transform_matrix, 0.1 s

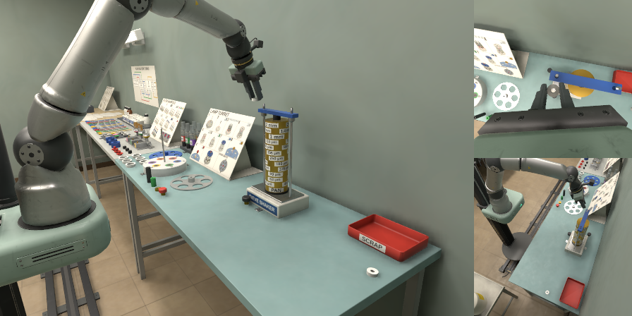R 681 73 389, 45 13 -88, 28 -96 0, 24. Base. Camera 44 -810 500, 51 81 -29, 84 -54 -3
matrix: 0.848 0.282 0.449 0.681 0.249 -0.959 0.132 0.073 0.468 -0.001 -0.884 0.389; gripper: 0.024
base: 0.000 0.000 0.000

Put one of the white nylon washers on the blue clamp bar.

matrix: 0.847 0.282 0.451 0.691 0.249 -0.959 0.132 0.073 0.470 0.000 -0.883 0.387; gripper: 0.000
